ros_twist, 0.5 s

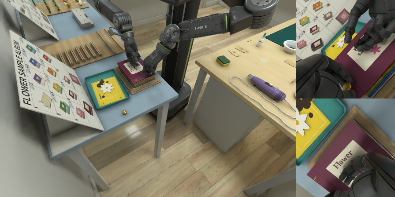R 449 164 886, 23 95 -22, -5 -21 -98, 18, tips 13 24 104, 20 55 105, 5 55 105, -8 34 56, -18 33 50. L 425 242 859, -2 2 -100, -94 34 3, 10, tips 13 -28 104, 20 -50 105, 5 -52 105, -8 -34 48, -18 -34 43. Base. Camera 845 656 1368, -45 -46 -77, -72 69 1

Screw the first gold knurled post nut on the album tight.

right_twist: {linear: {x: 0.000, y: 0.000, z: 0.000}, angular: {x: 0.00, y: 0.00, z: 0.00}}
right_gripper: {position: 0.022}
right_thumb: {thumb_x: 0.000, thumb_y: 0.000, thumb_z: 0.000}
right_index: {index_x: 0.000, index_y: 0.000, index_z: 0.000}
right_middle: {middle_x: 0.000, middle_y: 0.000, middle_z: 0.000}
right_ring: {ring_x: 0.000, ring_y: 0.000, ring_z: 0.000}
right_little: {little_x: 0.000, little_y: 0.000, little_z: 0.000}
left_twist: {linear: {x: 0.002, y: 0.002, z: 0.001}, angular: {x: 0.00, y: -0.02, z: -1.56}}
left_gripper: {position: 0.000}
left_thumb: {thumb_x: 0.000, thumb_y: -0.002, thumb_z: -0.001}
left_index: {index_x: 0.000, index_y: 0.000, index_z: 0.000}
left_middle: {middle_x: 0.001, middle_y: 0.002, middle_z: -0.001}
left_ring: {ring_x: -0.002, ring_y: -0.004, ring_z: -0.002}
left_little: {little_x: 0.000, little_y: 0.000, little_z: 0.000}
cmd_vel: {linear: {x: 0.000, y: 0.000}, angular: {z: 0.000}}
